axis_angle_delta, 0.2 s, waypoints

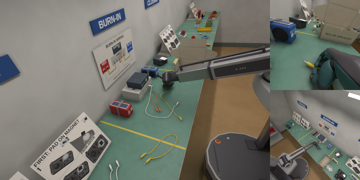R 683 -289 -2, 36 -19 -91, -48 -87 -1, 0, tips 18 37 105, 20 54 103, 7 32 71, -8 29 64, -17 31 57. Base. Camera 553 820 785, 29 -76 -58, -96 -25 -15

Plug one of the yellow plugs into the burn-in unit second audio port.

position: -1.0 -1.5 0.0; rotation: -0.02 0.03 -1.00 8.0; thumb: 0.0 0.5 -0.4; index: 0.1 -0.5 -0.3; middle: 0.0 0.0 0.1; ring: 0.0 0.0 -0.1; little: 0.0 0.0 0.2
base: 0.0 0.0 0.0
